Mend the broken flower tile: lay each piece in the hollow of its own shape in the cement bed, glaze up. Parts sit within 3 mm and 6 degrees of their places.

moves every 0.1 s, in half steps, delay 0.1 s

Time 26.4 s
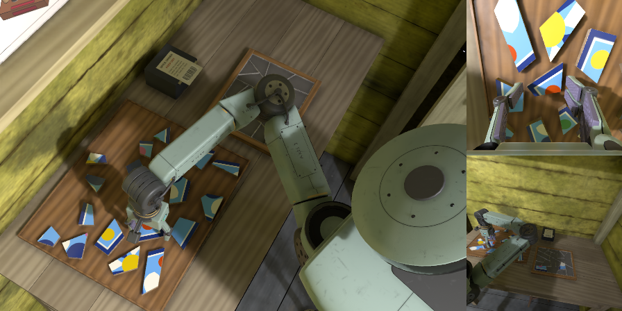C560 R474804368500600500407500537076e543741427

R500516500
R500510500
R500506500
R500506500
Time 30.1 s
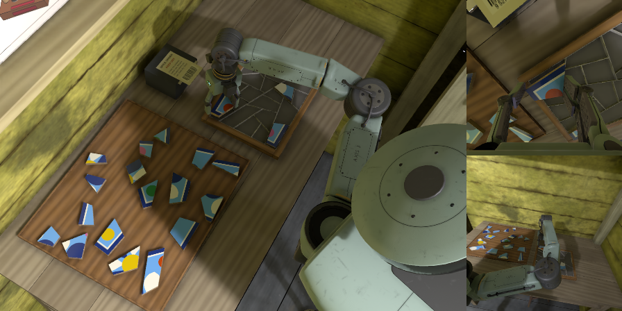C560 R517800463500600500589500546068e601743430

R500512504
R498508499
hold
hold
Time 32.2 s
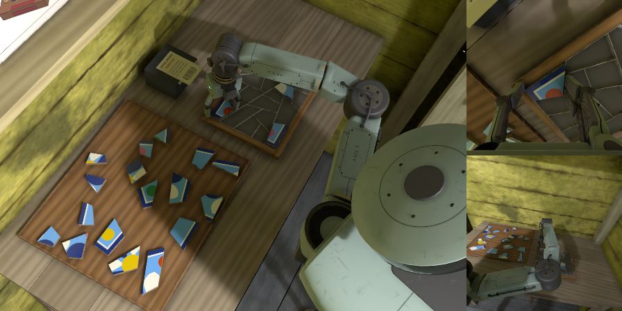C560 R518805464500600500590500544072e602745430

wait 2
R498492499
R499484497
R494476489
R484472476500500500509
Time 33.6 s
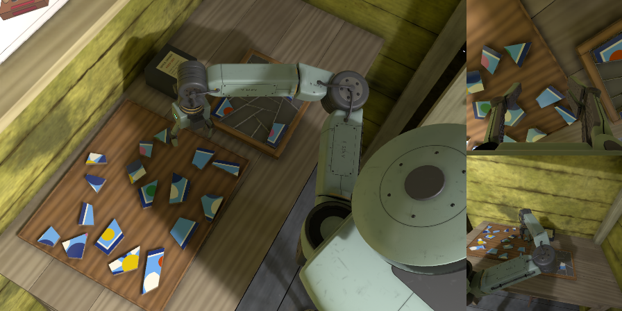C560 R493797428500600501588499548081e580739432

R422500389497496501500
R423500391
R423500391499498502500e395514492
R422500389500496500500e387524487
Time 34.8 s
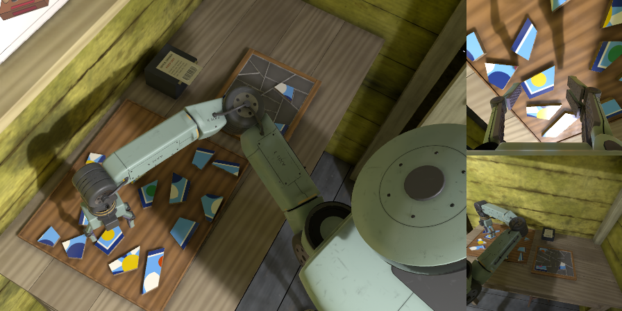C560 R449801364501600500585499553081e522741415

R494516493
R499512497
R500508500
R499506502
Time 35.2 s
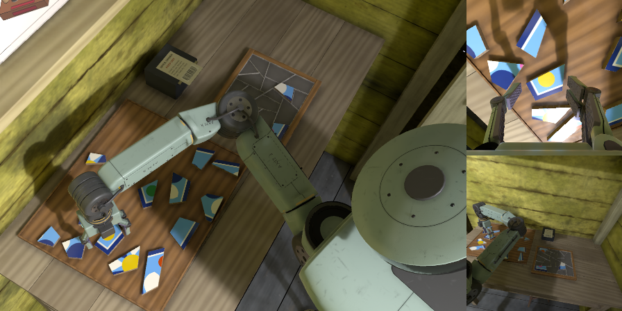C560 R448804363500600500585500553081e522742415

hold
R500500500
hold
hold
R502508501
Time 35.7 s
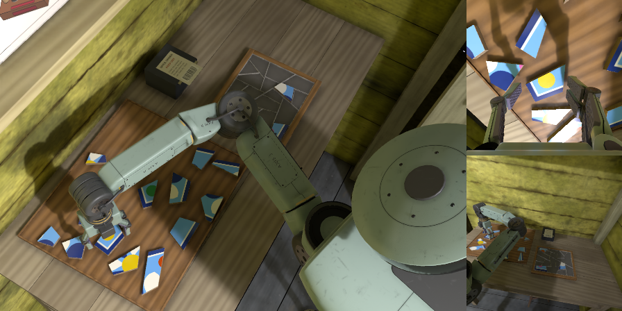C560 R448804363500600500585500553081e522742415

R502514501
R500514500
R500510500
R500508500
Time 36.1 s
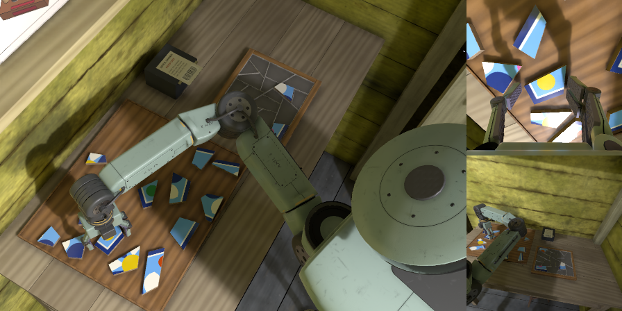C560 R448807363500600500585500553081e521743416

R500506500
hold
hold
R500500500500500500487
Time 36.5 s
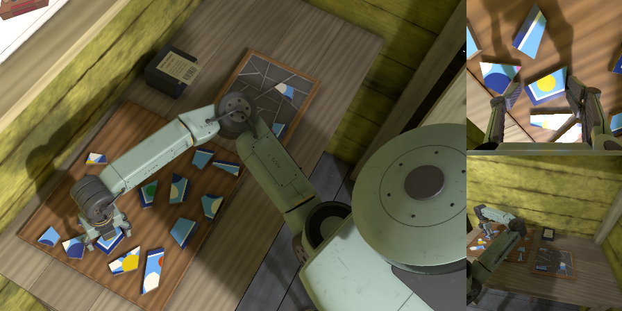C560 R448808363500600500585500553081e521744416

hold
hold
hold
hold
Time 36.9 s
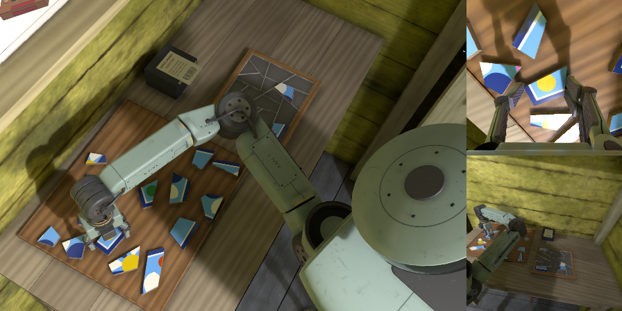C560 R448808363500600500585500553074e521744416

hold
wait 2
R500492500
R502484501
R506472507500498500500
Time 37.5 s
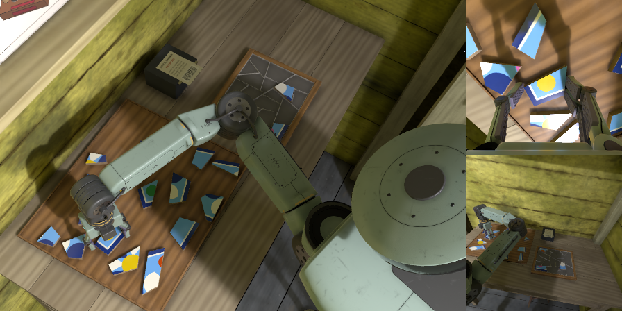C560 R448807363500600500585500553073e522743416

R515466517500494500500
R539464537500484500500
R564466560500476500500e574496545
R582476581500470500500
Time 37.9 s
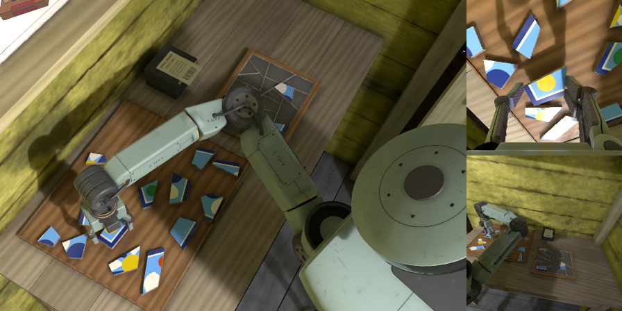C560 R454800369499600500580500560073e532740421

R593486589499466497500
R598492594499464497500
R597496595501464498500
R599500596501464498500
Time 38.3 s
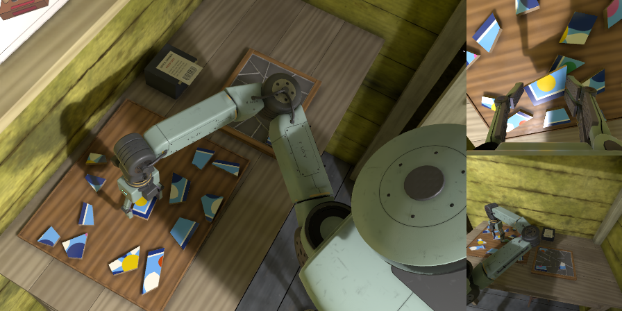C560 R473797388499600500563501578073e557743432

R599500596501464498500e624532524
R599500596501464498500e623536515
R597500595501464498500e619536505
R598502594501464498500e619508488
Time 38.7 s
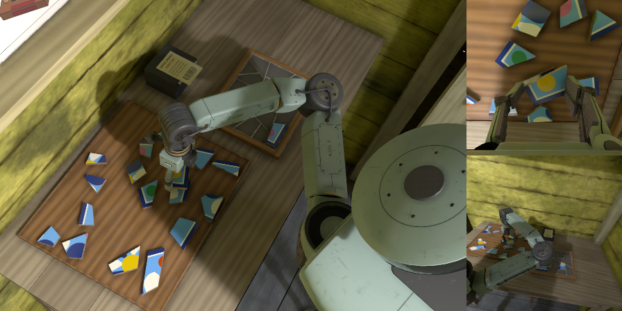C560 R494797409499600500540501591073e583750435

R599500596501464498500e619498477
R597500595501464498500e609498471
R599500596501464498500e601490463
R597500595501464498500e592502464
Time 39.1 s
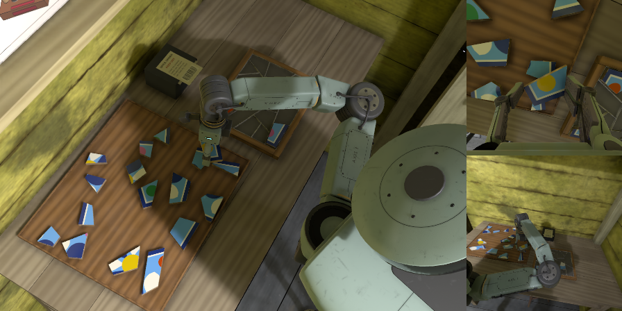C560 R515797429500600500515500599073e607750429

R597498595500464500500e580498461
R599500596500462500500e570492459
R599500596501462498500
R596500593503464499500
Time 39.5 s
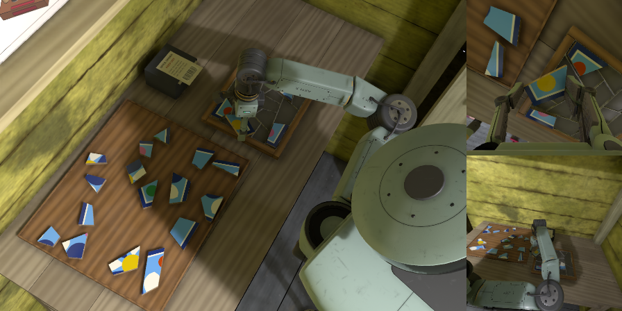C560 R537797450499600499487501599073e623750421

R594500592503464499500e536504476
R596498593501464498500e527486476
R597498595501464498500e520492482
R594502592502464501500
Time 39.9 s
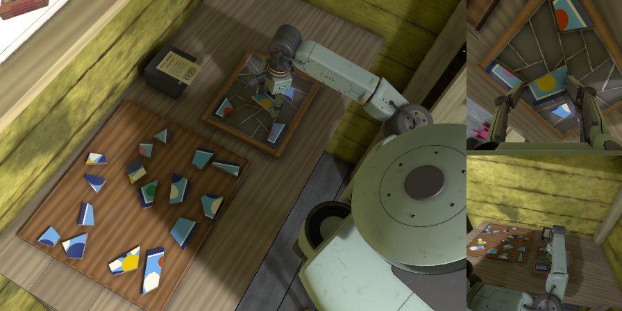C560 R558797470500600499462501592073e629750417

R588508587503466499500
R571510570501474498500
R550512553501480498500
R528514533503486499500
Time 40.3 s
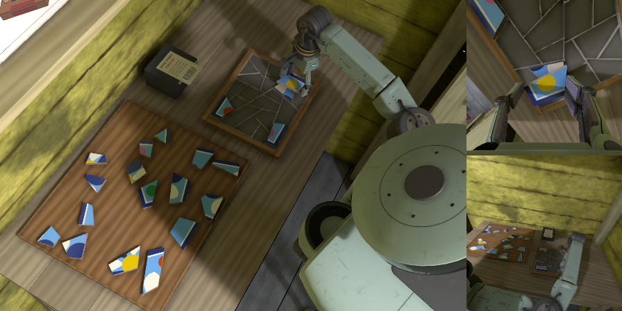C560 R575798487500600499443501582073e630753417

R518516520503492499500
R507514509
R501510503500498500500
R497508501
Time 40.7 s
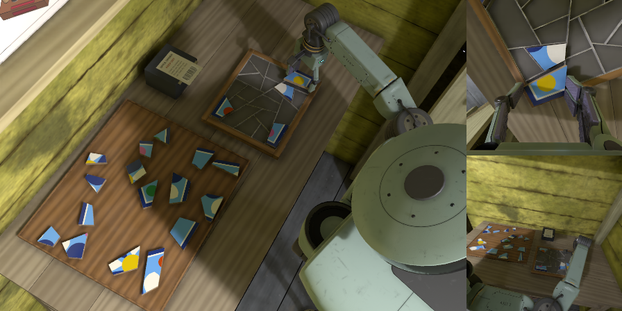C560 R579801491500600500439500579073e630755418

hold
R500502500
hold
hold
hold
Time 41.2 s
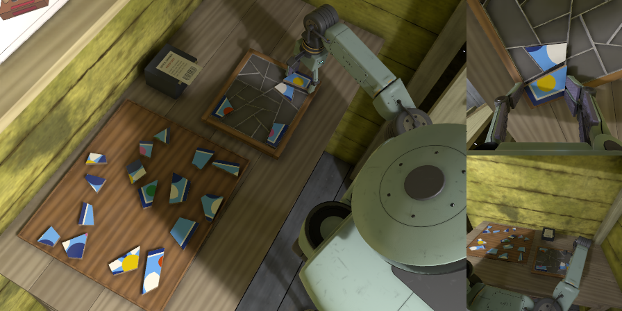C560 R579802491500600500438500579073e630755418

R500506500
R500512500
R500514500
R500510500
R500506500
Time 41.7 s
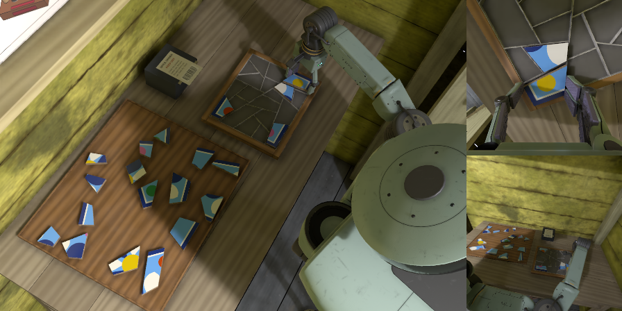C560 R578805491500600500438500579073e630756418

R500504500
hold
hold
R500500500
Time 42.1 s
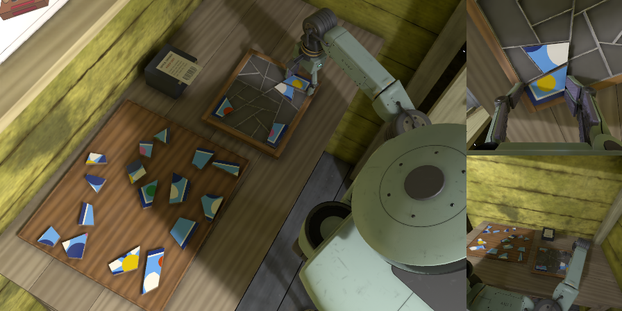C560 R578805491500600500438500579073e630757418

hold
R500500500500500500510
R500500500500500500504
hold
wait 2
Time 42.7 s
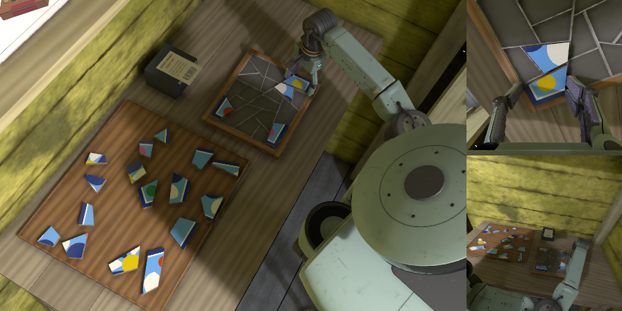C560 R578805491500600500438500579078e630757418

hold
R500492500
R499484497
R491476490500498500500
R479470478500494500478
R458470455500488500500
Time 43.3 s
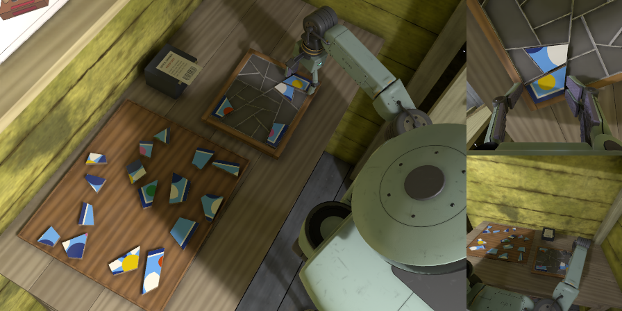C560 R577802489500600500437500578078e630754417

R435476433500482500500
R418484415500478500500
R407490404500474500500
R406496402497474501500
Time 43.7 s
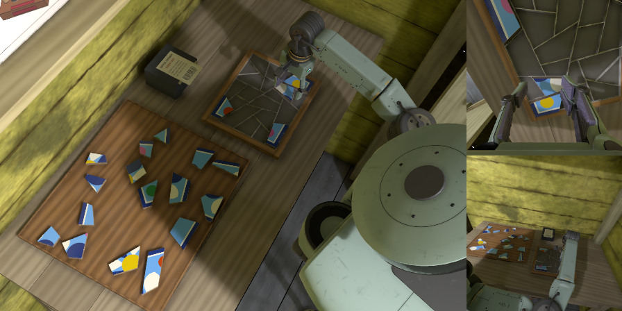C560 R562797474500600501427500568056e630752417

R406498402497474501500
R406500402497474501500
R402500400500472500500
R404500401499472502500
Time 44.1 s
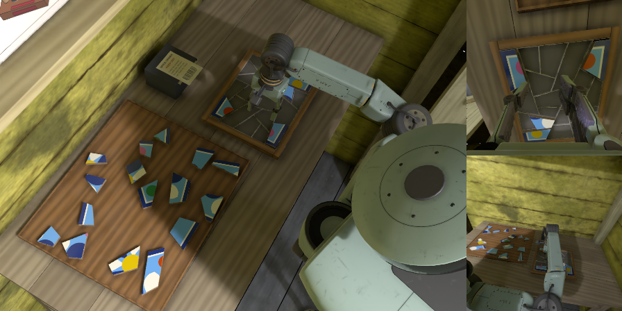C560 R542797453500600500415500553056e624750421

R403500403497474501500
R403500403497474501500
R404500401497474501500
R406502402499474502500
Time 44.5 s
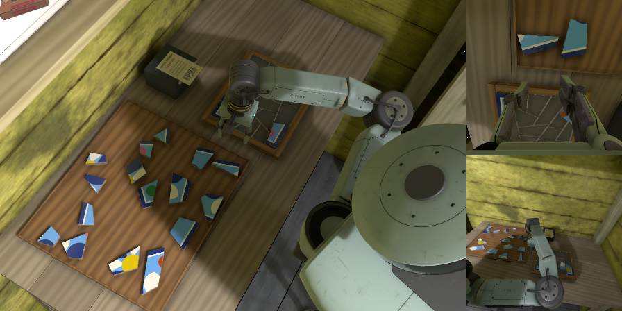C560 R522797431500600500406500535056e609747428

R403502403499474502500
R403504403500474500500
R412508408498474499500
R429512424497478501500
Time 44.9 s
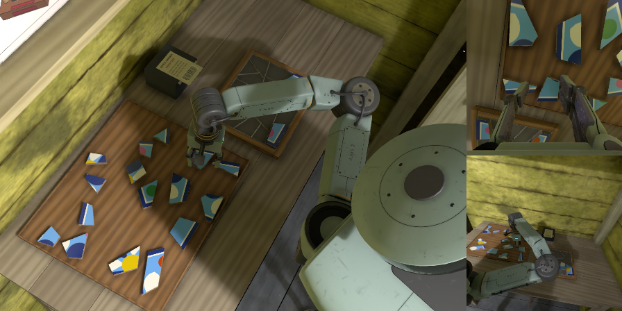C560 R502797410501600501401501516056e585744434

R448516447499486502500
R467518469499492502500
R481518482
R490516492499498502500
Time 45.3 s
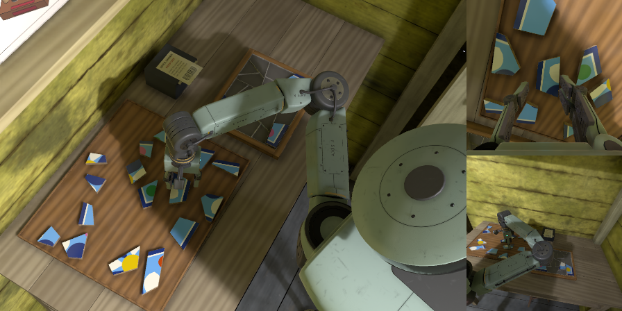C560 R492801400501600500400501506056e574745434

R496512499
R500508500
hold
R500502500
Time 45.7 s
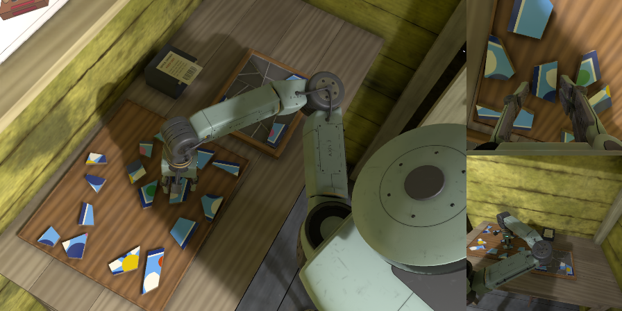C560 R491803399500600500400500506056e574746435

hold
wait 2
R500508500
R500516500
R500516500
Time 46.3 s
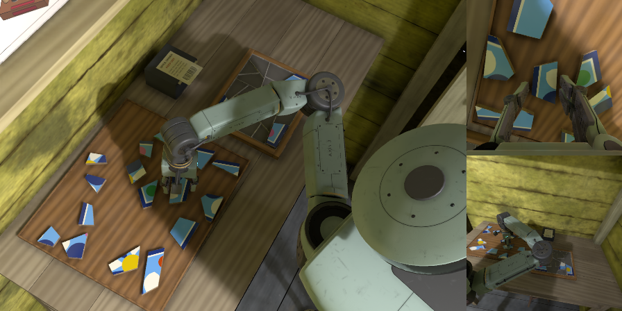C560 R491804399500600500400500506056e574746435

R500510500
R502508501
R502506501
hold
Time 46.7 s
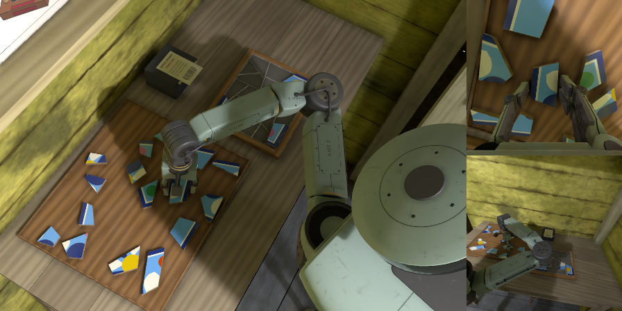C560 R491807399500600500400500506056e574747435

hold
R500500500500500500487
hold
hold
hold
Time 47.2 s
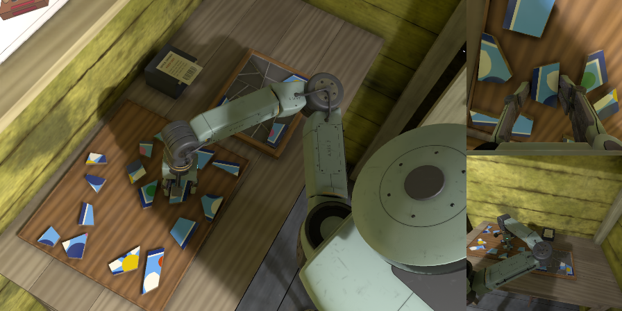C560 R491807399500600500400500506049e574747435

hold
hold
hold
hold
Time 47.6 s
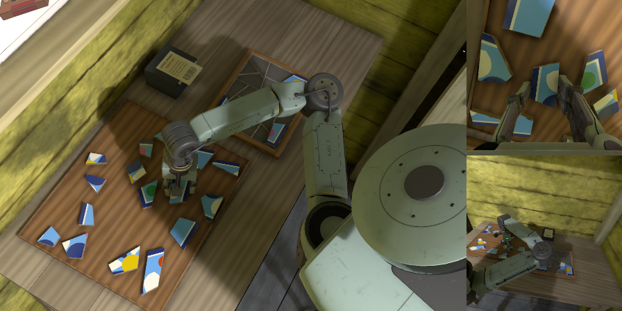C560 R491807399500600500400500506048e574747435

R500492500
R500482500
R508472507
R519466516500502500500
R545466538500504500500
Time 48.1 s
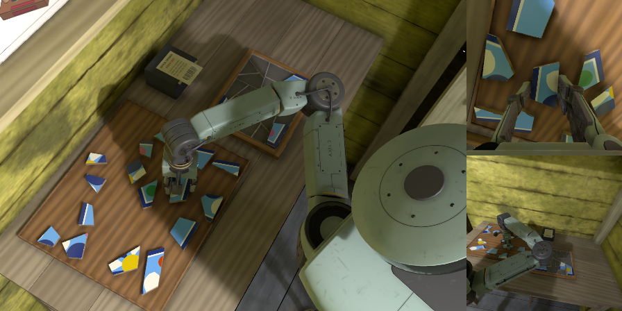C560 R492803400500600500400500506048e577745434

R573470560500508500500
R593480579500510500500
R601488586499512497500
R603494587499512497500
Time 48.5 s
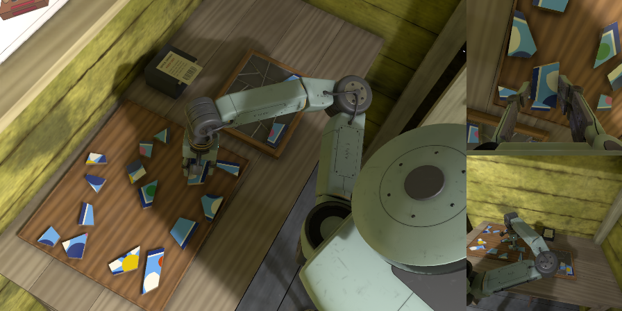C560 R509797414499600500401499512048e600747431

R605498588501512498500
R608500591501512498500
R608500591501512498500e593498447
R606500590501512498500e582480442
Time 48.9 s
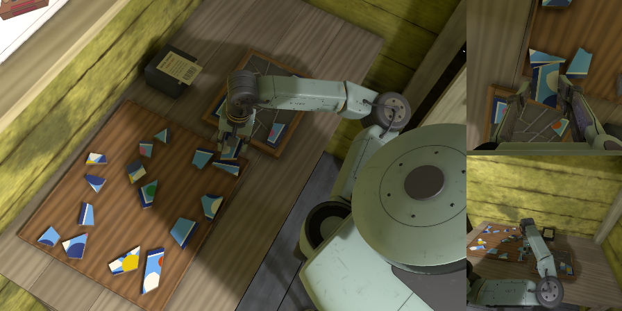C560 R531797433500600499402500521048e622751422

R606500590503512499500e569492448
R608502591502512501500e557504454
R601504586500512500500e545512464
R582506570501510498500e529512477
